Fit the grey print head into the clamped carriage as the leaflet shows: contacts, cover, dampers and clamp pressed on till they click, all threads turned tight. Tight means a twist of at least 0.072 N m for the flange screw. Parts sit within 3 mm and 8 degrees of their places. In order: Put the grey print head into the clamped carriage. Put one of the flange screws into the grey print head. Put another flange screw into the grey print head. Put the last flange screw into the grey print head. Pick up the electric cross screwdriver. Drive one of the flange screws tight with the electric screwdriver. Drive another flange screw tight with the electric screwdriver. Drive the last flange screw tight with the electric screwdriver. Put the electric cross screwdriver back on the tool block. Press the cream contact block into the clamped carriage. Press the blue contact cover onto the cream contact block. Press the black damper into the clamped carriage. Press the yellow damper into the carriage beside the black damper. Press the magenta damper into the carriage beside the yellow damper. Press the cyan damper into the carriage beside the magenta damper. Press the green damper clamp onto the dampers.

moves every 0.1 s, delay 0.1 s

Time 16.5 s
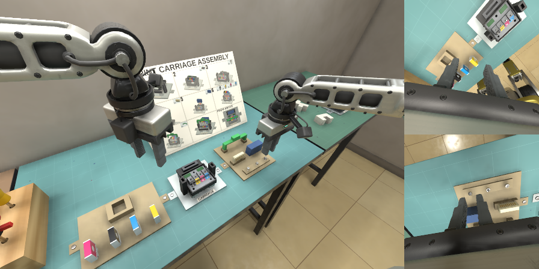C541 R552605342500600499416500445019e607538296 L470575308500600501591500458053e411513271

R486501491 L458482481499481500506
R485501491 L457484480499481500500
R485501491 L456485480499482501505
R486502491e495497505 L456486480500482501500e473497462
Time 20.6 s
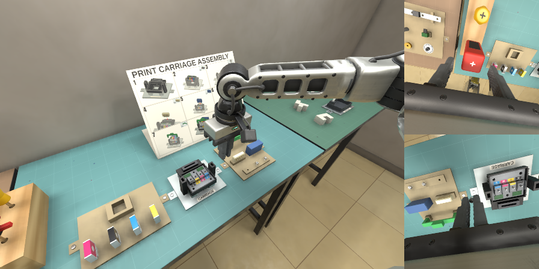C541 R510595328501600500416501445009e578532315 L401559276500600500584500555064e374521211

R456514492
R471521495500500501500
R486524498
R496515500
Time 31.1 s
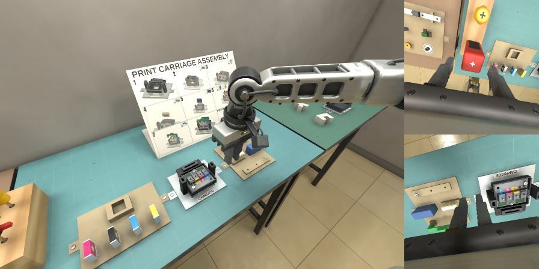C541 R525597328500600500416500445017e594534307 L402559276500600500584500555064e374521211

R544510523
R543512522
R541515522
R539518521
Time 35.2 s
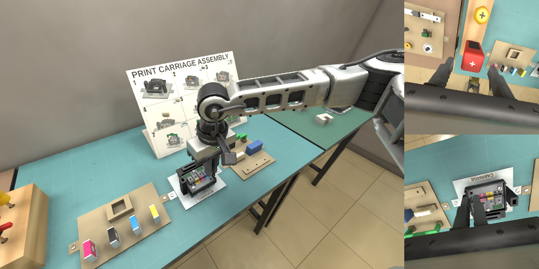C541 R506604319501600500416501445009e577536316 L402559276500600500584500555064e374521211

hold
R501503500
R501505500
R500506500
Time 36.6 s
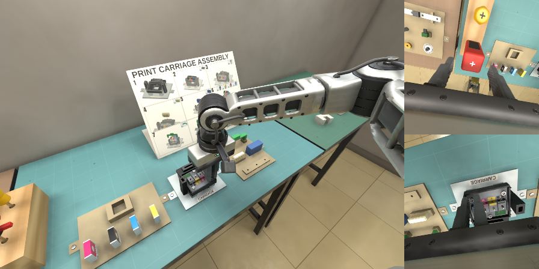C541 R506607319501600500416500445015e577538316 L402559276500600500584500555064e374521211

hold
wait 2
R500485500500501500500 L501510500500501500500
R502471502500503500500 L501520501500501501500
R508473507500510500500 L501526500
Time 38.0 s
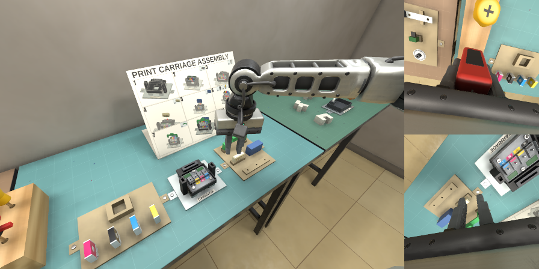C541 R523595333500600500400500497021e590533309 L402578276499600500584501554042e373527210

R523500518500519500505 L500500500500500500490
R523501518500519500500 L500500500500500500490
R523501518500519500500
R523501518500518499500
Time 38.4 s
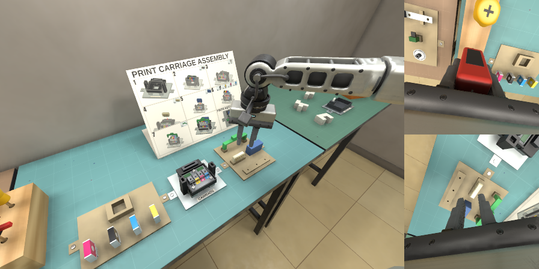C541 R533594341500600499403500526026e595533306 L402578276499600500584501554042e373527210

R523502518500518499500
R522503518501519500500
R522503518501519500500
R522504518500519500500
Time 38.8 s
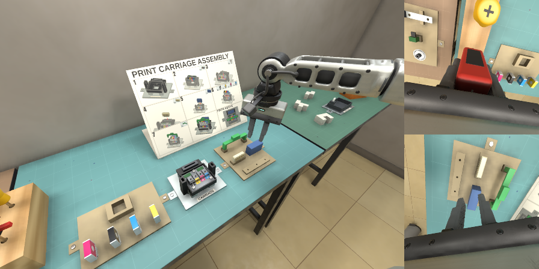C541 R545596350500600500417500556026e599534303 L402578276499600500584501554042e373527210

R522505518500519500500
R522506518500518500500
R521507517501518500500
R517509513501516500500
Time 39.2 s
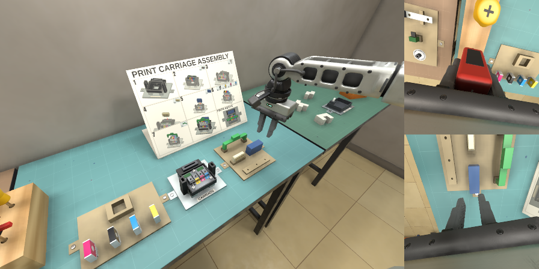C541 R553598357500600499433500575026e600535303 L402578276499600500584501554042e373527210

R511510509500512500500
R505507505500506499500
hold
hold
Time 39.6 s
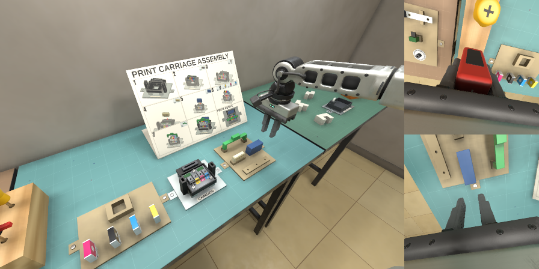C541 R557601361500600500445500584026e599536303 L402578276499600500584501554042e373527210

hold
L500484500
L500467500e502488502
L500458500e503483503
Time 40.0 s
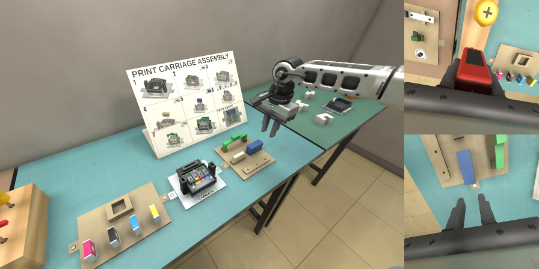C541 R557601361500600500445500584026e600536303 L402573276499600500584501554042e374526210

L501455501e503484505
L503454502500503500500
L509457504500506500500
L526467509500510500500
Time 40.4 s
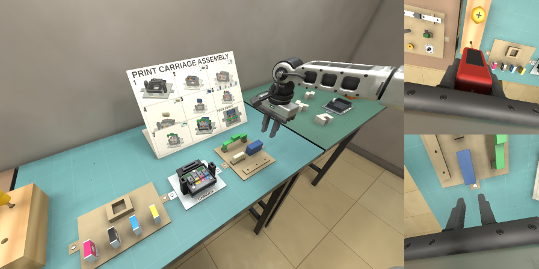C541 R557601361500600500445500584026e600536303 L403554277499600500586501551042e375520213

L541478515500513500500
L549488518500515500500e515475534
L551494519500515500500e517477535
L551498519500515500500e519480537
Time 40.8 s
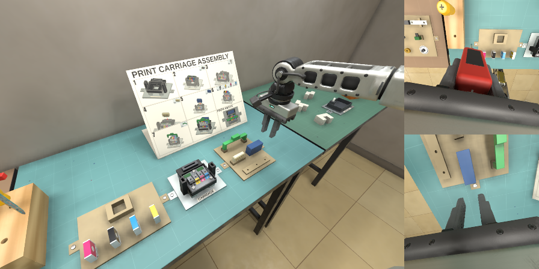C541 R557601361500600500445500584026e599536303 L421546283499600500594501533042e379510225

L551501519500515499500e522484538
L551504519500515499500e525487537
L550505519500515499500e527490537
L550506519500515499500e530492537
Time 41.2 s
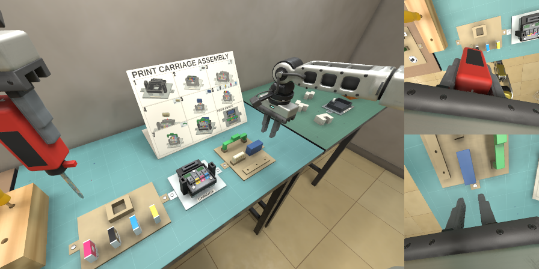C541 R557601361500600500445500584026e599536303 L446547293499600499600501507042e393501246

L550508519501515500500
L550510518501515500500
L550511518500516499500
L549513519500515499500
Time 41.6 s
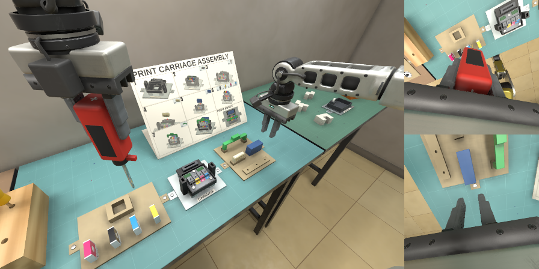C541 R557601361500600500445500584026e599536303 L468551301499600499599500483042e408500262

L548515519501515499500
L548518518501515499500
L544522517500515500500
L532525513501512500500
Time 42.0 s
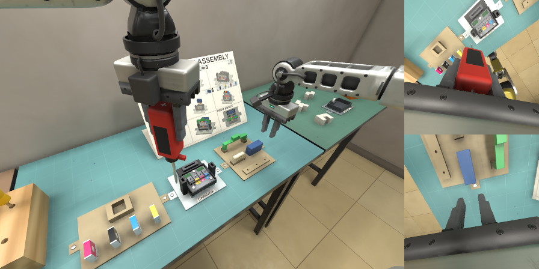C541 R557601361500600500445500584026e599536303 L487558308500600499593500464042e422503272

L519524509501509499500
L507515505
hold
hold
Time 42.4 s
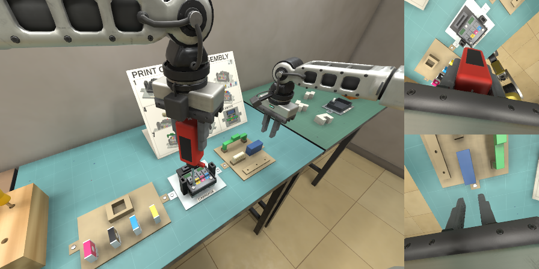C541 R557601361500600500445500584026e599536303 L495567311500600500589500454042e430509277

hold
L499502500
L499505500
L499505500
L500504500
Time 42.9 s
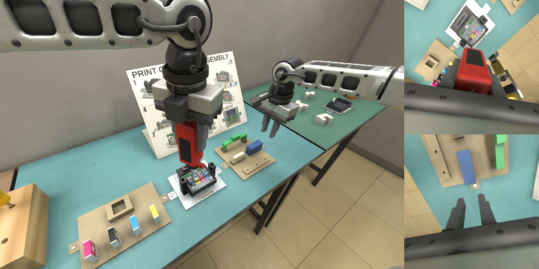C541 R557601361500600500445500584026e599536303 L494568311500600500589500454042e430509278

L500505500
L500506500
L500506500
hold
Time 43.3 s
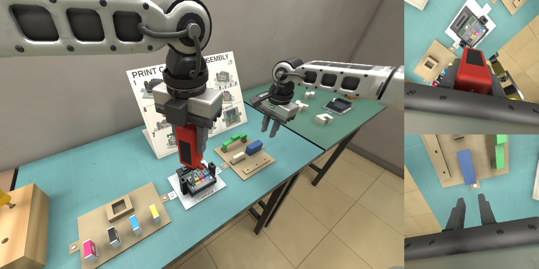C540 R557601361500600500445500584026e599536303 L494569311500600500589500454042e430510278

hold
hold
R500500500
L500506500
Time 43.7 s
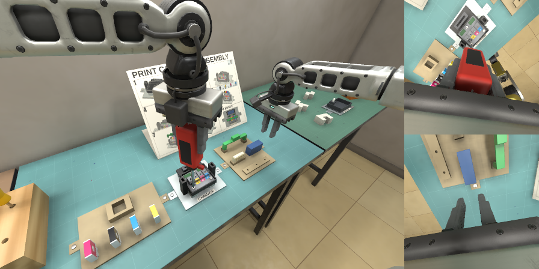C540 R557601361500600500445500584026e599537303 L494569311500600500589500454042e430510278

hold
hold
L499506500
hold
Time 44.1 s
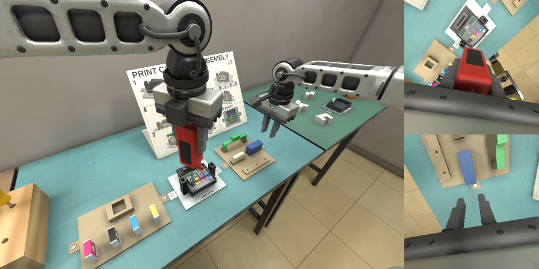C540 R557601361500600500445500584026e599537303 L494569311500600500589500454042e430510278

L500506500
L500506500
hold
hold
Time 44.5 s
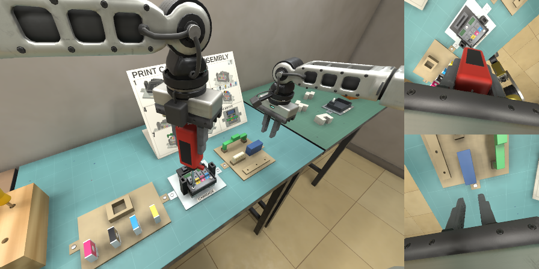C540 R557601361500600500445500584026e599536303 L494569311500600500589500454042e430510278

hold
hold
L500506500
hold
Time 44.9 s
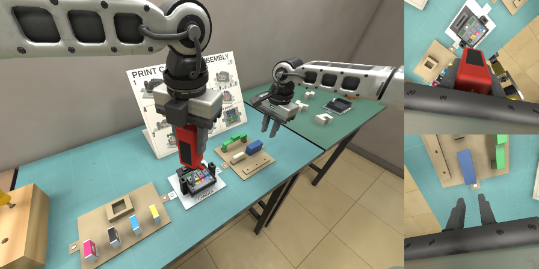C540 R557601361500600500445500584026e599536303 L494570311500600500589500454042e430510278

hold
hold
hold
hold
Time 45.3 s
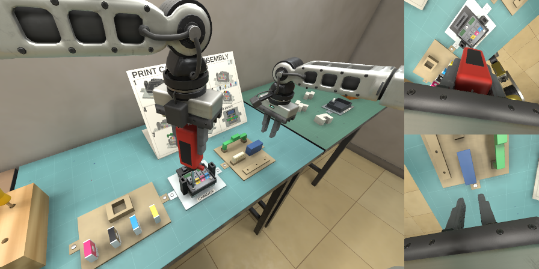C540 R557601361500600500445500584026e599536303 L494570311500600500589500454042e430510278

hold
L500506500
hold
hold
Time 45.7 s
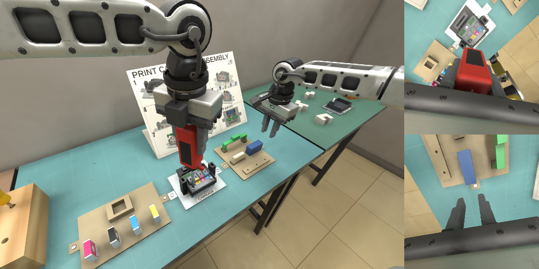C540 R557601361500600500445500584026e599536303 L494570311500600500589500454042e430510278

hold
hold
hold
hold
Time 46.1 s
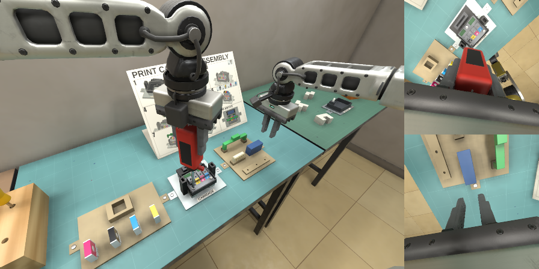C540 R557601361500600500445500584026e599536303 L494570311500600500589500454042e430510278

hold
hold
hold
hold
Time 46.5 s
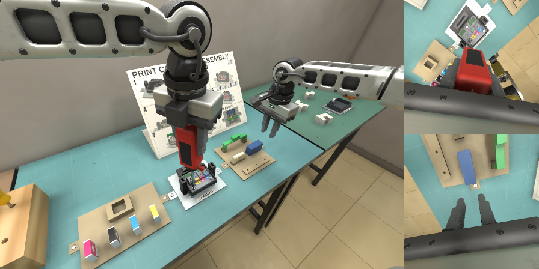C540 R557601361500600500445500584026e599536303 L494570311500600500589500455042e430510278

hold
hold
hold
hold
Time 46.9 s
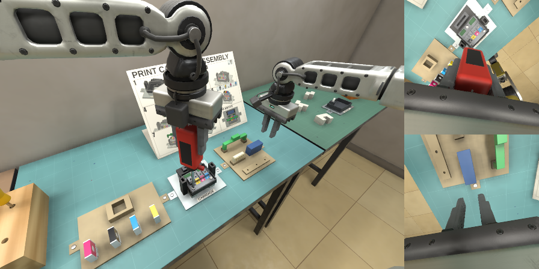C540 R557601361500600500445500584026e599536303 L494570311500600500590500456042e430510278

hold
hold
L500492500e502493498
L504480502
L517475511
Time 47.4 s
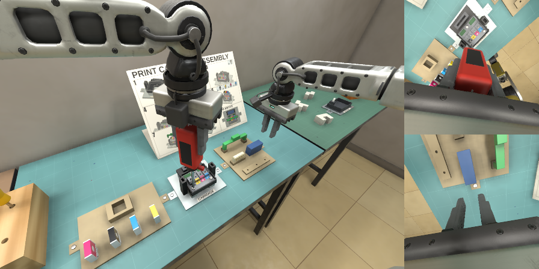C541 R557601360500600500445500584026e599536303 L494570311500600499590500456042e431509277

L531473519
L534480520
L520508512
L508510507500500500500
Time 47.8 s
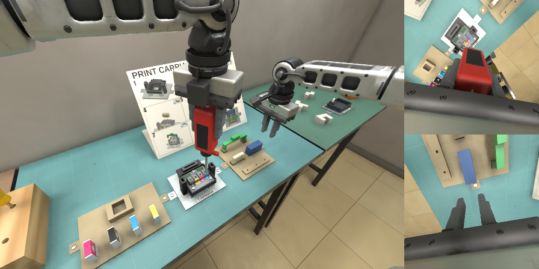C540 R557601361500600500445500584026e599537303 L504564318500600500589500454042e442509280

hold
hold
hold
L500503501
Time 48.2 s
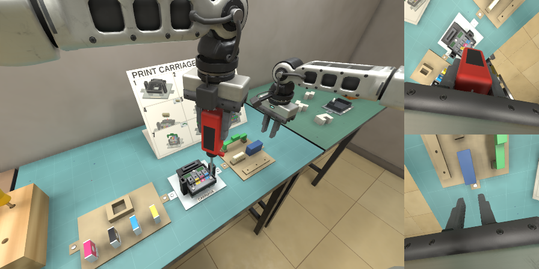C541 R557601361500600500445500584026e599537303 L506566319500600500589500454042e445510280

L500506501
L500506500
L500505500
L500506500
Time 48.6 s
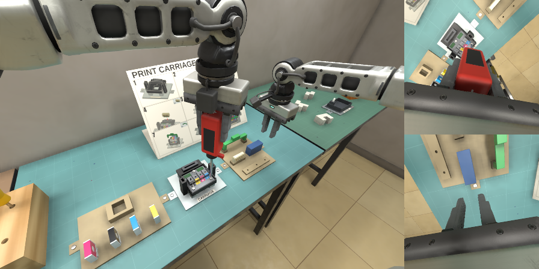C541 R557601361500600500445500584026e599536303 L506569319500600500589500454042e445512281

L500506500
L500507500
hold
hold
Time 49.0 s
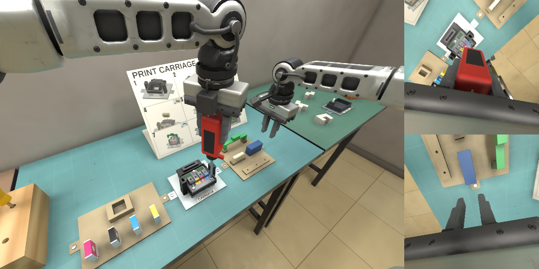C540 R557601361500600500445500584026e599537303 L506569319500600500589500454042e445512281

hold
hold
hold
hold
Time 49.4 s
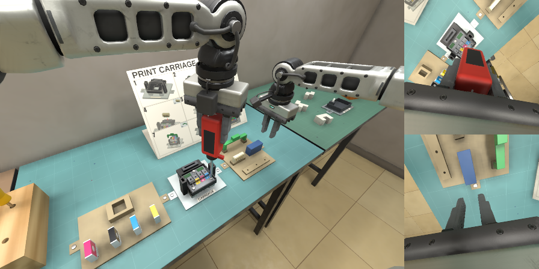C540 R557601361500600500445500584026e599537303 L506569319500600500589500454042e445512281

hold
hold
hold
hold
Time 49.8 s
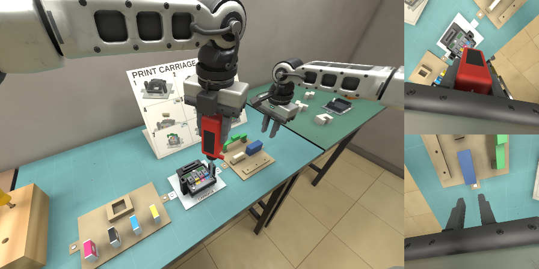C540 R557601361500600500445500584026e599537303 L506569319500600500589500454042e445512281

hold
L500506500
hold
hold
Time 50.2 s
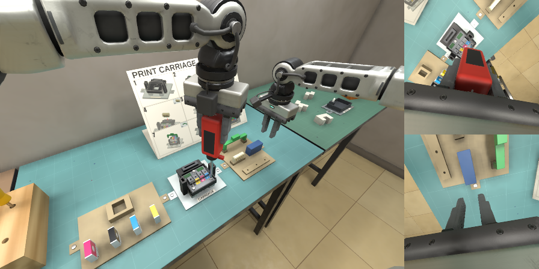C540 R557601361500600500445500584026e599537303 L506570319500600500589500454042e445512281

hold
L500506500
hold
hold
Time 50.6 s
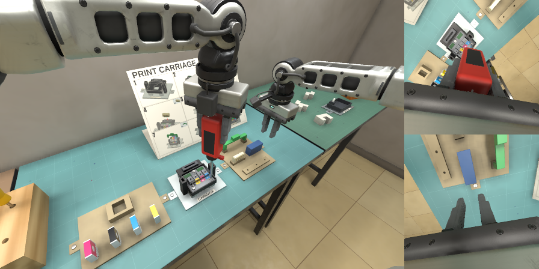C540 R557601361500600500445500584026e599537303 L506570319500600500589500454042e445512281

hold
hold
L499506500
hold
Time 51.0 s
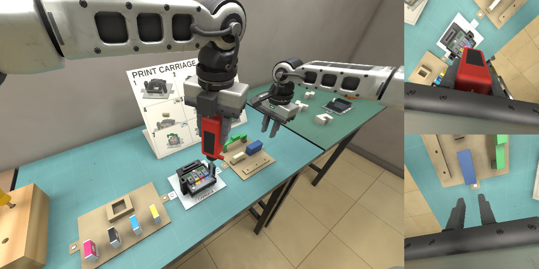C540 R557601361500600500445500584026e599537303 L506570319500600500589500454042e445512281

hold
hold
L500506500
hold
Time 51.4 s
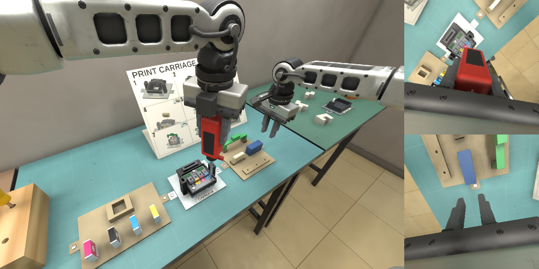C540 R557601361500600500445500584026e599537303 L506570319501600500589499454042e445512281

hold
hold
hold
hold
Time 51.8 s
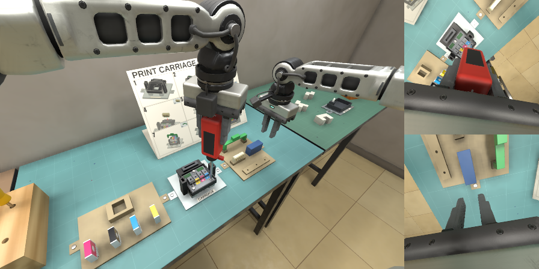C540 R557601361500600500445500584026e599537303 L506570319501600500589499455042e445512281

hold
hold
hold
hold
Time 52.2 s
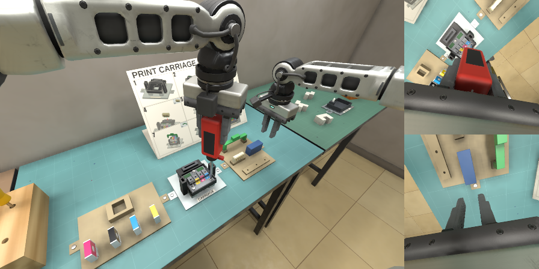C540 R557601361500600500445500584026e599537303 L506570319500600500590499456042e445512281

hold
hold
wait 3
L499489501
L495474503
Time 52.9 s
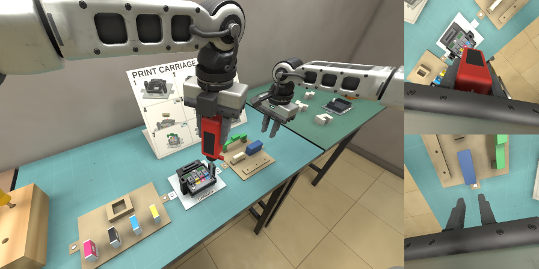C541 R557602361500600500445500584026e599536303 L506570319501600500590499456042e445512281

L480467509
L465464515
L503501494501499501500
L527530484498499499500
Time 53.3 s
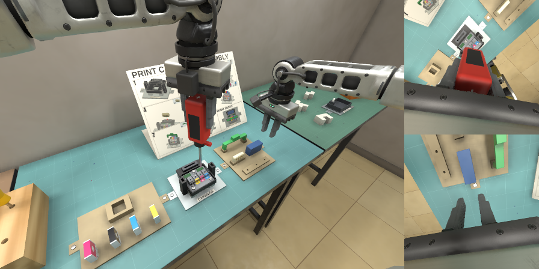C540 R558601361501600500445500584026e600537304 L502566321503600499590497456042e443512281

L515514494
hold
hold
L500492501
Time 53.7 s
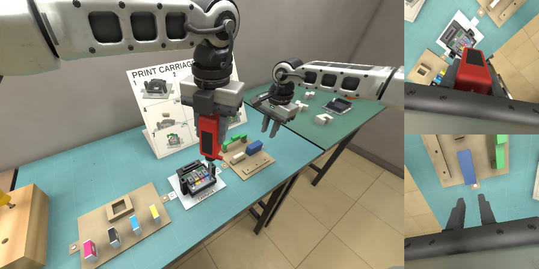C540 R558601361500600500445500584026e600537303 L505569319502600498589497455042e444513281

L501485501
L498482500501500500500
L493483502
L481489509501501501500
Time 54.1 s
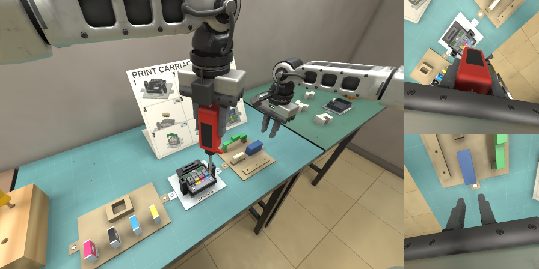C541 R557601361500600500445500584026e599537303 L504563320502600499589498455042e443510280

L472497515502501501500
L475507513
L484514508501500501500
L494511504
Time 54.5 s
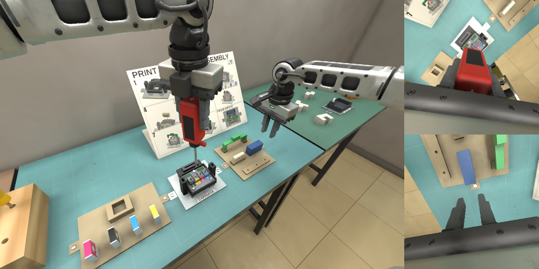C541 R557601361500600500445500584026e600536303 L495564324501600501589499454042e438510280

L499503501501501500500
hold
hold
L500502500499499500500
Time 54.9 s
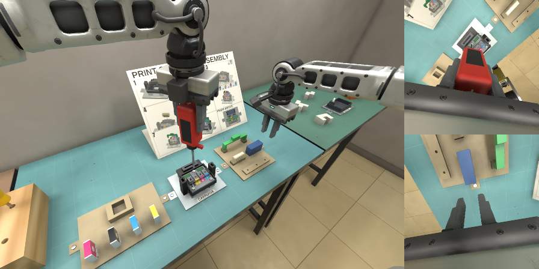C541 R557601361500600500445500584026e600536303 L494566325501600502589500454042e436512280

L500506500
L500507500
L500505500
L501505500
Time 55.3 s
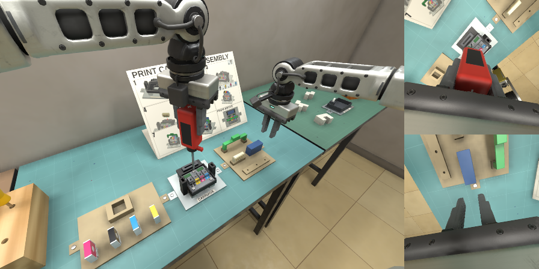C541 R557601361500600500445500584026e599537303 L493569325501600501589500454042e436513280

L501508500
L500509500
L500509500
hold
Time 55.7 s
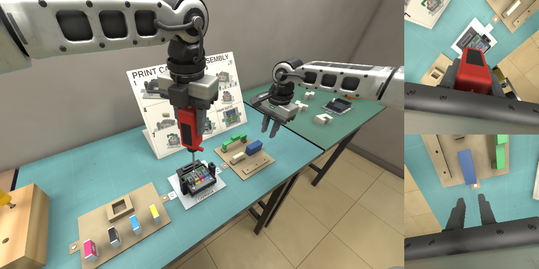C540 R557601361500600500445500584026e599537303 L494569325502600501589499454042e436513281

hold
hold
hold
hold
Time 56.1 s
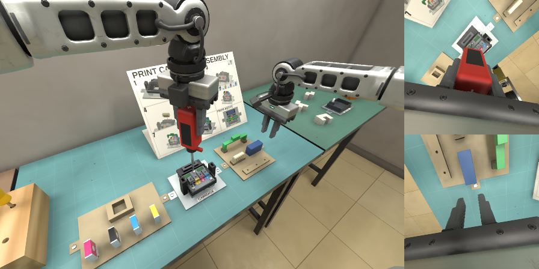C540 R557601361500600500445500584026e599537303 L494569325500600501589500455042e436513281

hold
hold
R500501501
hold
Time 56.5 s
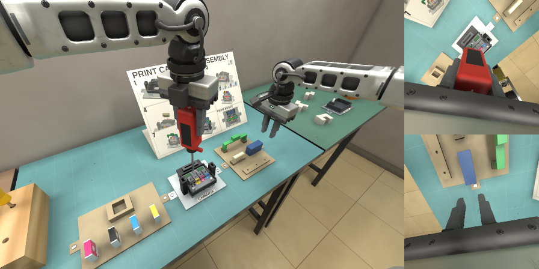C540 R557601361500600500445500584026e599537303 L494569325500600501589500455042e436513281

hold
L499508501
hold
hold
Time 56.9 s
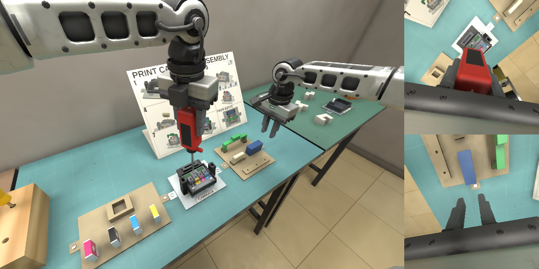C540 R557601361500600500445500584026e599537303 L494569325500600501589500455042e436513281

hold
hold
L500508502
hold
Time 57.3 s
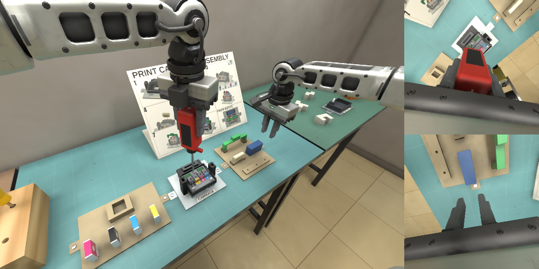C540 R557601361500600500445500584026e599537303 L494569325500600501589500455042e436513281

hold
hold
hold
hold
